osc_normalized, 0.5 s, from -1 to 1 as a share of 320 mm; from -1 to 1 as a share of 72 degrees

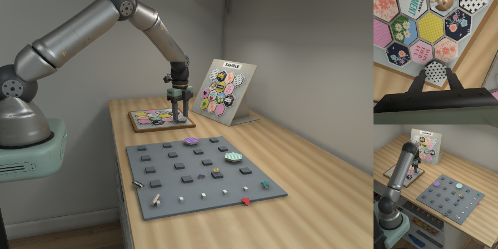R 587 234 859, 1 0 -100, 87 50 1, 49. Camera 264 -941 1230, 27 91 -32, 96 -29 0

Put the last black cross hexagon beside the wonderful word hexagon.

[0.000, 0.001, -0.033, 0.000, 0.000, 0.000, 0.22]
